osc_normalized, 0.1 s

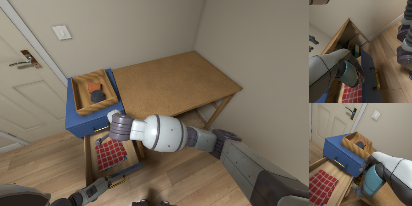R 450 227 893, 8 5 -100, 84 53 10, 58, tips 21 19 153, 30 97 155, 6 97 155. L 179 288 692, 18 11 -98, -69 72 -5, 3, tips 22 -47 153, 30 -69 154, 6 -70 154. Base. Head 3 52. Camera 156 5 1493, 62 4 -78, 6 -100 0

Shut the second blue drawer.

[0.067, -0.055, 0.046, 0.002, -0.003, -0.021, -0.03, -0.001, 0.010, 0.000, -0.006, -0.011, 0.000, 0.000, -0.011, 0.000, -0.045, -0.042, -0.038, 0.012, -0.009, -0.038, 1.00, 0.001, -0.014, -0.003, 0.000, 0.014, -0.001, 0.000, 0.007, -0.001, 0.000, 0.000, 0.000, 0.000, 0.000]
